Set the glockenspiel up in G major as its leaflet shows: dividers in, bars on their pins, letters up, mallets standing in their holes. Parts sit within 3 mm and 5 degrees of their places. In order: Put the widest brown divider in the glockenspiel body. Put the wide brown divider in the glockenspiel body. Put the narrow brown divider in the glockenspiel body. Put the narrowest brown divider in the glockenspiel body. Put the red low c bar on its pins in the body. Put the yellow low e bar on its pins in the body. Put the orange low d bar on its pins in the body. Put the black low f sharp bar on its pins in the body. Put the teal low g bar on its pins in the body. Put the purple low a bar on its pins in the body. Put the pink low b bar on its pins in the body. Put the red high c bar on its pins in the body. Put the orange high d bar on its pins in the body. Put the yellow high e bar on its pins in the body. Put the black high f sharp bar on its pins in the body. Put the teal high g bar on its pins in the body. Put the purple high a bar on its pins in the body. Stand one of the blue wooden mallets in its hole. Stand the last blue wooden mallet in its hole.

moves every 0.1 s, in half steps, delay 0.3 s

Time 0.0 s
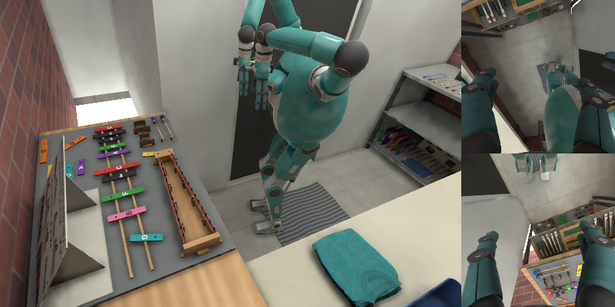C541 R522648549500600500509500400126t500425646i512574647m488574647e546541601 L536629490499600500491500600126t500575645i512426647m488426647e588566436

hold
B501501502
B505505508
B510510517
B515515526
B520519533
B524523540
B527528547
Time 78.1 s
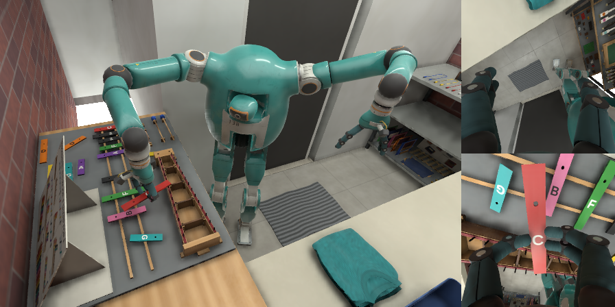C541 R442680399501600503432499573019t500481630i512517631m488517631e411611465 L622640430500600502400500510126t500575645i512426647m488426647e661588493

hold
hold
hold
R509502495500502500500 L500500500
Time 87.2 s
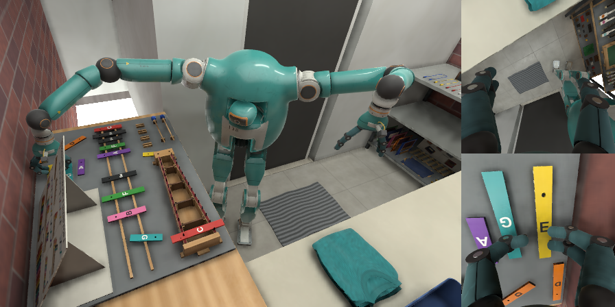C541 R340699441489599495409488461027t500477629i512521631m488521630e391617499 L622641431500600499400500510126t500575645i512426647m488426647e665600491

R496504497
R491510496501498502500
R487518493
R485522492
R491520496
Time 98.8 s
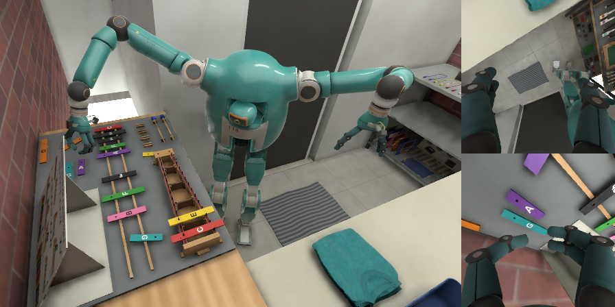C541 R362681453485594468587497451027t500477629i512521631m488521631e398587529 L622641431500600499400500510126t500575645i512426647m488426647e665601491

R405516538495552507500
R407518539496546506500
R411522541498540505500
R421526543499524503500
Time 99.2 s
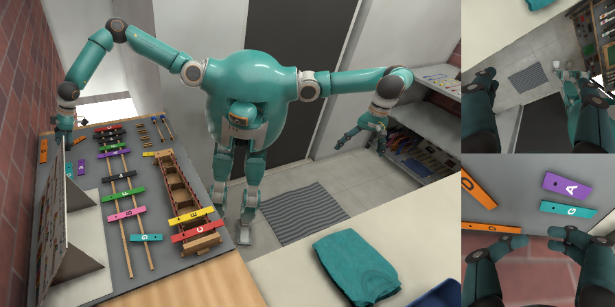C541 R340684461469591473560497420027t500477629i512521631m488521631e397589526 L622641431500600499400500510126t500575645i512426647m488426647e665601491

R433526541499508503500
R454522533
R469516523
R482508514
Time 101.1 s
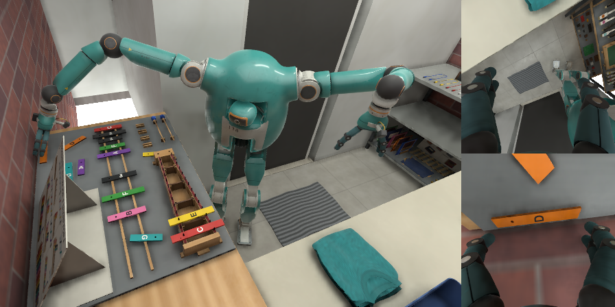C541 R313692476458589481536497407126t500413635i512588638m488588638e392601520 L622641431500600499400500510126t500575645i512426647m488426647e665601491

Rt500501501i500500499m500499500
Rt500505504i500497502m500497502
Rt500501501i500499501m500499500
Rt500505504i500496503m500496503
Rt500501501i500499501m500501499
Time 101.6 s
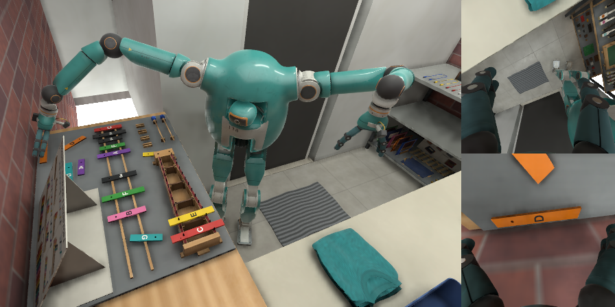C541 R313692476458589481536497407126t500399626i512601629m488601630e392601520 L622641431500600499400500510126t500575645i512426647m488426647e665601491

Rt500505504i500495503m500498502
R500504500t500499499i500500499m500499500
R498510501i500500499
R494520501
R489530501500498500500i500502499
R491532500
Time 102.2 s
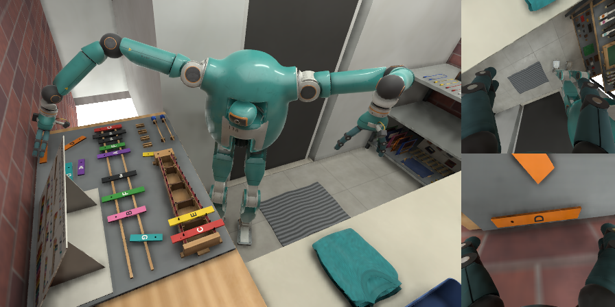C541 R313693476458589481536497407126t500404630i512596633m488599631e392601520 L622641431500600499400500510126t500575645i512426647m488426647e665601491

R493528499
R497520499
R500512500
R500506500
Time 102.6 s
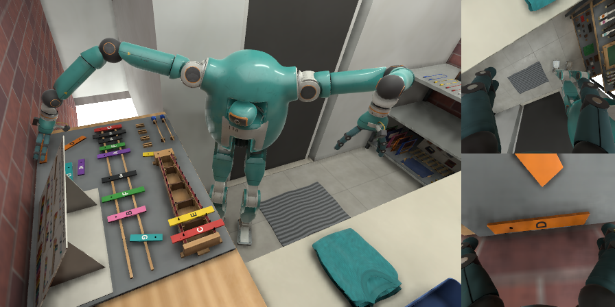C541 R311698476459589481537497407126t500402629i512598631m488598632e391606518 L622641431500600499400500510126t500575645i512426647m488426647e665601491

hold
R500500500
hold
hold
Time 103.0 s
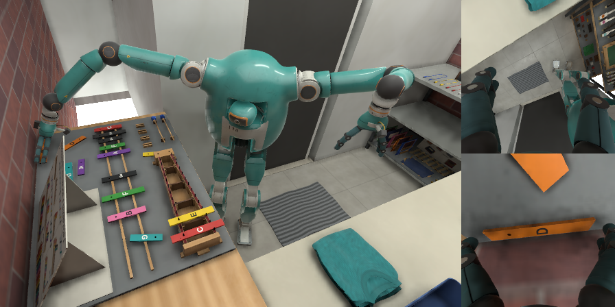C541 R311701476459589481537497407126t500402629i512599631m488598632e390608517 L622641431500600499400500510126t500575645i512426647m488426647e665601491

R500500500
R500502500
R500504500
R500506500
R500506500
R500506500
R500504500
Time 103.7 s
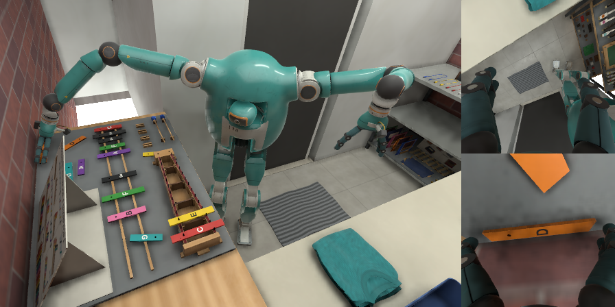C541 R311702476459589481537497407126t500402629i512599631m488598632e390608517 L622641431500600499400500510126t500575645i512426647m488426647e665601491

R501504502
hold
R500502500
R499502498499500498500
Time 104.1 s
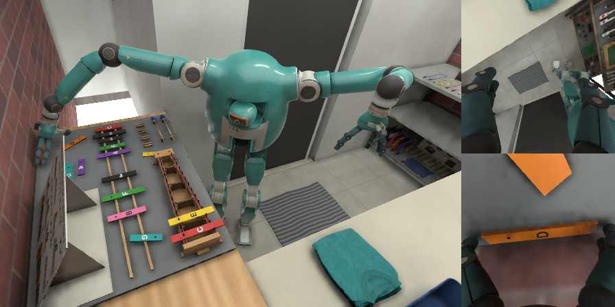C541 R311703476459589481537497407126t500402629i512599631m488598632e390609517 L622641431500600499400500510126t500575645i512426647m488426647e665601491

hold
R500500500
hold
Rt500508507i500491505m500491506
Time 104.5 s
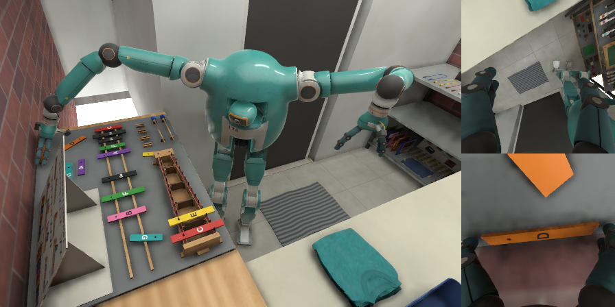C541 R311704476459589481537497407126t500402629i512599631m488598632e390610517 L622641431500600499400500510126t500575645i512426647m488426647e665601491

Rt500502501i500499500m500499500
Rt500503502i500498501m500497502
R501502497500500500500t500506504i500497502m500496502
hold
hold
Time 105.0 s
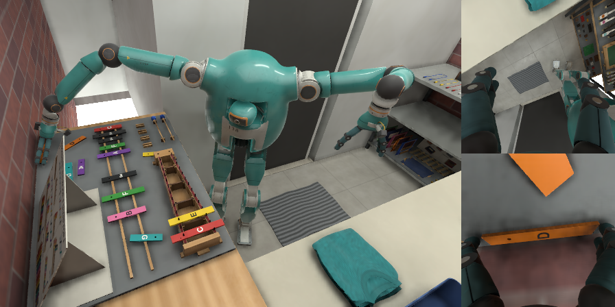C541 R311703477459589481537497407126t500404631i512594634m488593635e390610517 L622641431500600499400500510126t500575645i512426647m488426647e665601491

R502502499t500506504i500497502m500497502
Ri500497502
Rm500498501
Rt500505504
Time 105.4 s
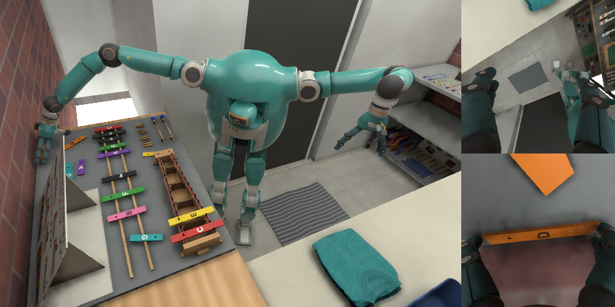C541 R311703477459589481537498407126t500406632i512592635m488590636e390610517 L622641431500600499400500510126t500575645i512426647m488426647e665601491

R504504495
R512504492t500506504i500496502m500498501
R520504485t500507504i500495502
R527504482i500496502m500497502
R530504480t500506504
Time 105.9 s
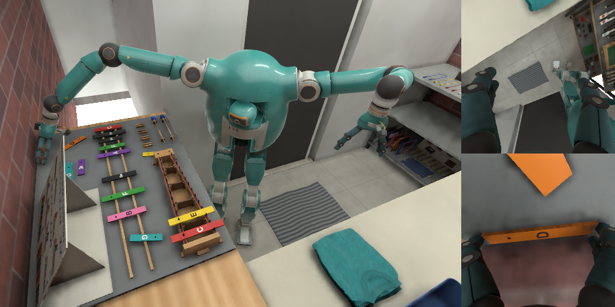C541 R311703476459589482537498407126t500407634i512591636m488587638e390609517 L622641431500600499400500510126t500575645i512426647m488426647e665601491

R530506480
R530506480
R530504480
R529506478t500506504i500497502
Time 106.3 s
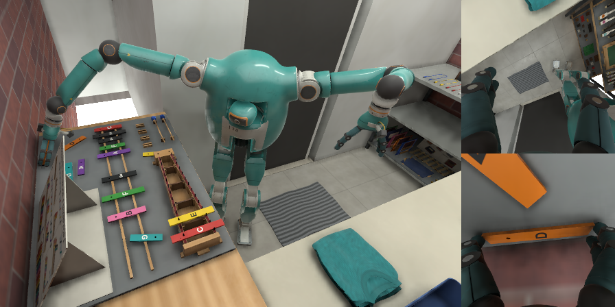C541 R316703473459589481537498407126t500409635i512588637m488585639e391607517 L622641431500600499400500510126t500575645i512426647m488426647e665601491

R529506478
R528506481
R528506484i500497502m500499501
R524506485t500507504i500496502
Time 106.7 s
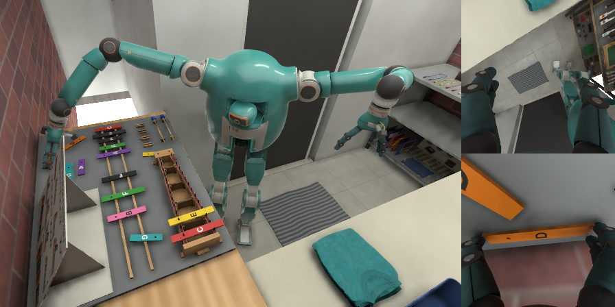C541 R322703469458589481537498407126t500409635i512588637m488584640e391605518 L622641431500600499400500510126t500575645i512426647m488426647e665601491

R517506489m500498501
R510506493t500503502i500498501m500499500
Rt500499500i500501500m500501499
Rt500498499i500502499m500503498
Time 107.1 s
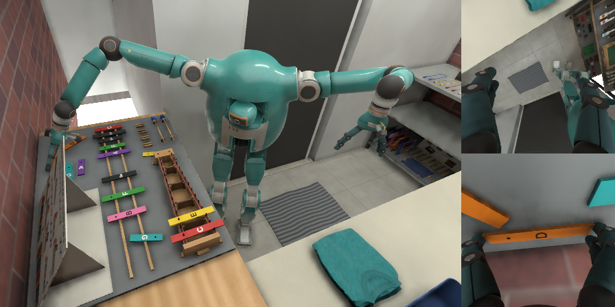C541 R327703466459589481537498407126t500409635i512588638m488584640e391603518 L622641431500600499400500510126t500575645i512426647m488426647e665601491

Rt500497498i500503498m500505497
R502504499t500497497i500505497m500506497
Rt500493493i500509494m500511494
Rt500493493i500510494m500510494
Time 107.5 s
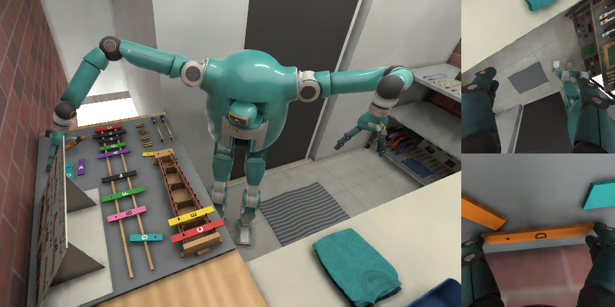C541 R327703465459589481537497407126t500407634i512589637m488584639e391603518 L622641431500600499400500510126t500575645i512426647m488426647e665601491

Rt500494494i500506496m500508495
Rt500499499i500502499
Rt500502501
R500494500t500502502m500501499
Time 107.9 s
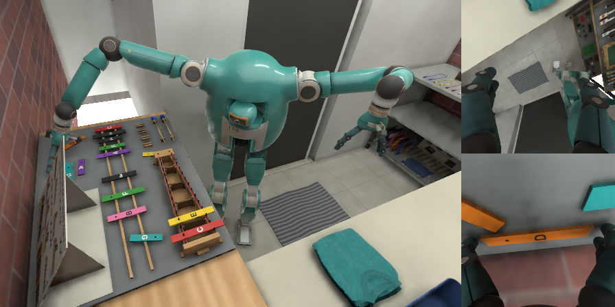C541 R328704465459589481537497407126t500400628i512598631m488595634e391604518 L622641431500600499400500510126t500575645i512426647m488426647e665601491

R500484500m500501499
R500470500
R500456500
R500454500
R500466500
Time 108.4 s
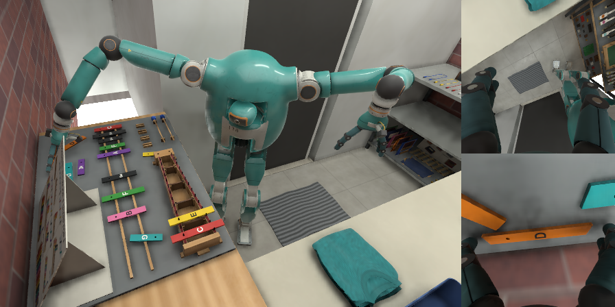C541 R327702465459589481536497407126t500401628i512599631m488598632e392603519 L622641431500600499400500510126t500575645i512426647m488426647e665601491

R500480500
hold
hold
hold
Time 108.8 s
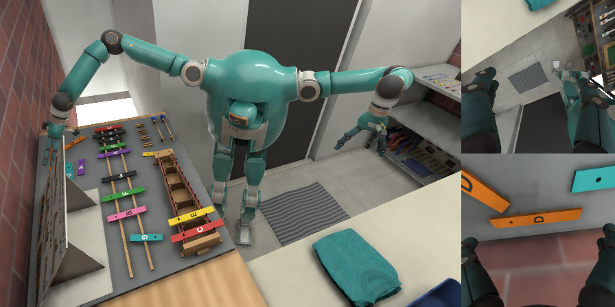C541 R327693465459589481536497407126t500401628i512599631m488598632e393598521 L622641431500600499400500510126t500575645i512426647m488426647e665601491

Rt500501501i500499501m500500501
Rt500507506i500493505m500494505
Rt500515512i500484511m500485511
Rt500520514i500479513m500479513
Rt500518512i500481511m500481511
hold
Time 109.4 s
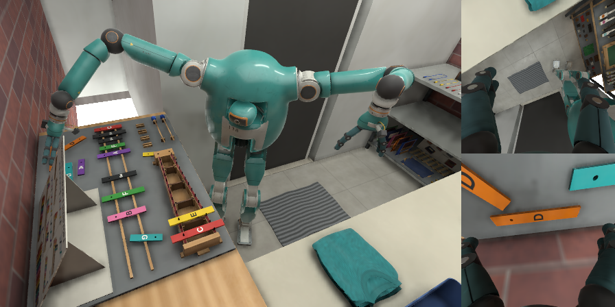C541 R327692465459589481536497407126t500402630i512597632m488597632e393597521 L622641431500600499400500510126t500575645i512426647m488426647e665601491

hold
hold
hold
R500500500502496499500t500509500i500491500m500491500
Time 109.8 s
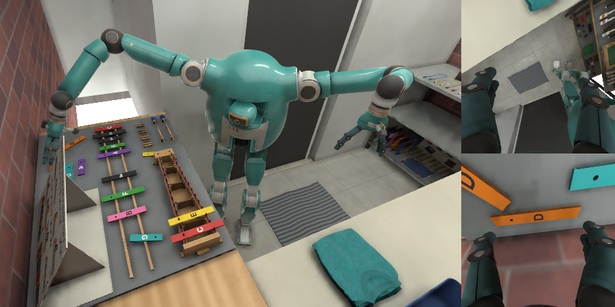C541 R327692465459589481536497407126t500423644i512576645m488577646e393597521 L622641431500600499400500510126t500575645i512426647m488426647e665601491

R500500500502490499500t500512500i500487500m500488500
R498500501501486497500t500511500i500488500m500489500
R498498501503484496500t500509500i500489500m500489500
R500500500504478495500t500507500i500488500m500489500
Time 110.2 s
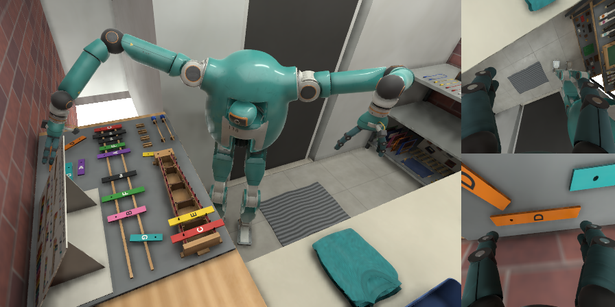C541 R328692465460590481537497407126t500426646i512572647m488572647e393597521 L622641431500600499400500510126t500575645i512426647m488426647e665601491

R501500502506474495500t500506500i500488500m500489500
R501500502506470495500t500506500i500488500m500489500
R500500500506468495500t500506499i500488495m500489498
R499500498508468494500t500507499i500488491m500489494
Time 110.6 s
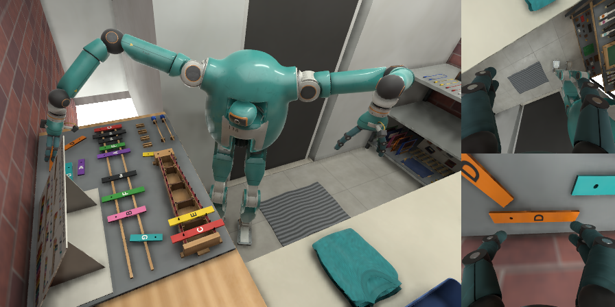C541 R327692465465591478549498413100t500440646i512557647m488557647e393598521 L622641431500600499400500510126t500575645i512426647m488426647e665601491

R498500501508468494500t500508499i500487485m500488489
R498500501507470496500t500509498i500488488m500487486
R500500500507470496500t500509494i500489492m500489489
R500500500509468495500t500510491i500490497m500490493
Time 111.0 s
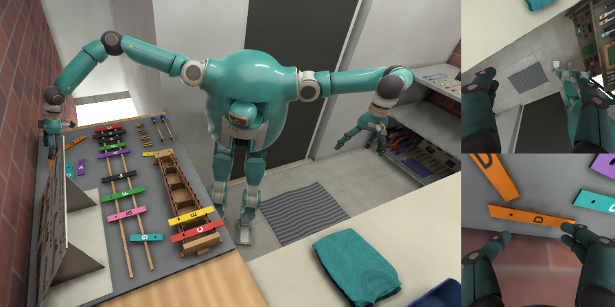C541 R328692465475594476568499426077t500448646i512541643m488543645e393599520 L622641431500600499400500510126t500575645i512426647m488426647e665601491

R500500500510468497500t500511488i500494499m500491498
R500500500508470498500t500511489i500495500m500494499
R498500501509470500500t500509493i500497500m500495500
R500500500509468500500t500507497
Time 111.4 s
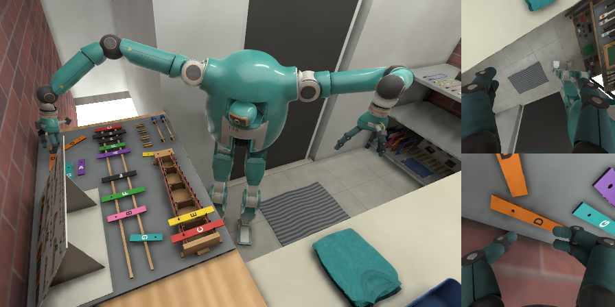C541 R328692465484596477583501444052t500459640i512527631m488529631e392602518 L622641431500600499400500510126t500575645i512426647m488426647e665601491

R500500500509468500500t500506499
R499500498509470500500t500505500i500499500
R499502498509470500500t500505500
R500500500509470500500t500505499i500498499m500498499
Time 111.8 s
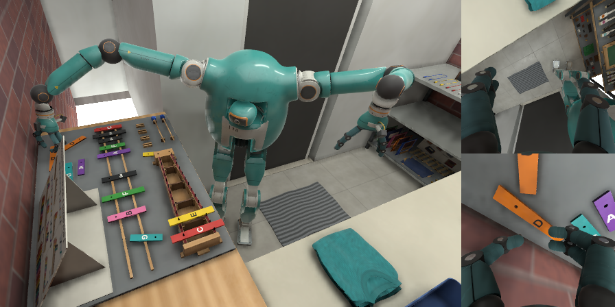C541 R328692465490597480594503466034t500471630i512522630m488522630e391606516 L622641431500600499400500510126t500575645i512426647m488426647e665601491

R500500500510470502500t500500499i500499500m500499500
R499498498508470503500t500501499i500498499m500498499
R500500500508470503500t500500501i500501501m500501501
R500500500509468504500
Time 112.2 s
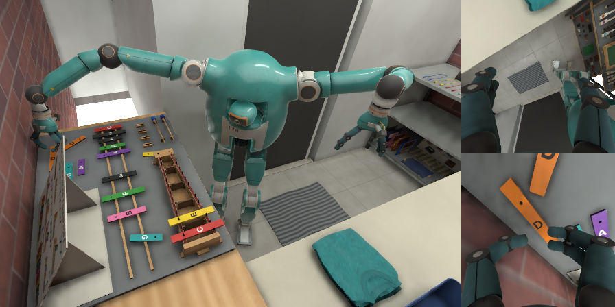C541 R328692465495599485599504489027t500477629i512521630m488521630e390609513 L622641431500600499400500510126t500575645i512426647m488426647e665601491

R500500500509468504500
R500500500509470504500
R502500499509472504500
R502500499506476504500
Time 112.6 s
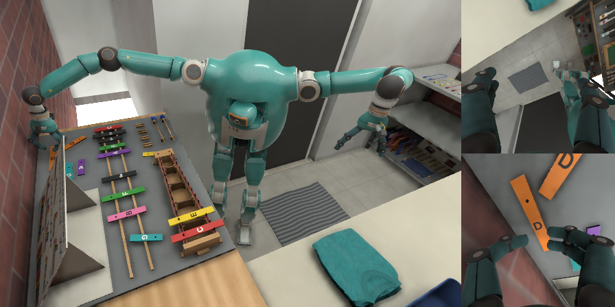C541 R328692465495599490599506513026t500478629i512521631m488521631e390611511 L622641431500600499400500510126t500575645i512426647m488426647e665601491

R500502500504482503500
R500502500504486503500
R500500500504490503500
hold
